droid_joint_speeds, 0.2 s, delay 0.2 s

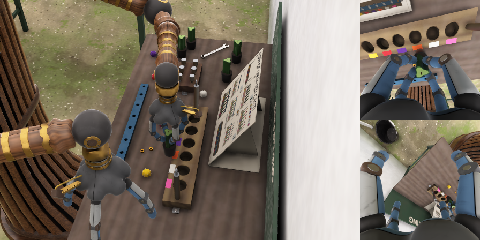R joints 86 94 -82 104 96 -97 -71, 558 -595 380, 0 0 -100, 0 100 0, 195, tips 0 -110 179, 109 0 179, 0 109 179, -109 0 179. L joints 11 69 -85 92 -111 95 24, 613 -120 148, -1 1 -100, 56 -83 -1, 28, tips 0 23 179, 24 0 179, 0 -24 179, -23 0 179. Torso joints 415. Base. Camera 858 -1196 1328, -13 69 -71, 99 17 -2

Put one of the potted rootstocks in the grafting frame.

[0.00, 0.00, 0.00, 0.00, 0.00, 0.00, 0.00, 0.00, 0.000, 0.000, 0.000, 0.000, 0.000, 0.000, 0.000, 0.000, 0.000, 0.000, 0.000, 0.000, -0.58, 0.11, 0.16, -0.82, -0.01, -0.12, 0.08, 0.93, 0.000, 0.000, 0.000, 0.000, 0.000, 0.000, 0.000, 0.000, 0.000, 0.000, 0.000, 0.000, -0.001, 0.000, 0.000, 0.00]
